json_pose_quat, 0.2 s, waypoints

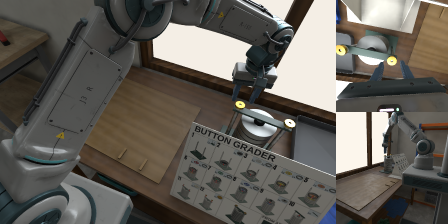R 562 -348 278, 0 0 -100, -18 98 0, 46. Base. Camera 59 -265 753, 59 21 -78, 35 -94 2
{"arm": {"position": [0.562, -0.348, 0.278], "rotation": [0.002, -0.088, 0.996, 0.000], "gripper": 0.046}, "base": [0.000, 0.000, 0.000]}

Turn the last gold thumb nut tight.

{"arm": {"position": [0.540, -0.331, 0.315], "rotation": [0.002, -0.089, 0.996, 0.000]}}
